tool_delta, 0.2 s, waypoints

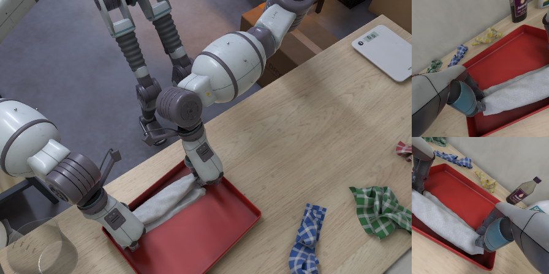R -193 905 248, -9 99 11, 69 14 -71, 0, tips 21 48 154, 31 64 155, 6 59 153. L -16 905 395, -9 99 10, -71 -14 69, 0, tips 20 -44 154, 31 -61 155, 6 -61 154. Base. Camera 1790, 0 87 50, 100 0 0

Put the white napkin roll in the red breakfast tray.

R500500500t504537483i497474488m501492496 L500501500t506462484i497523489m500510495 B500500500
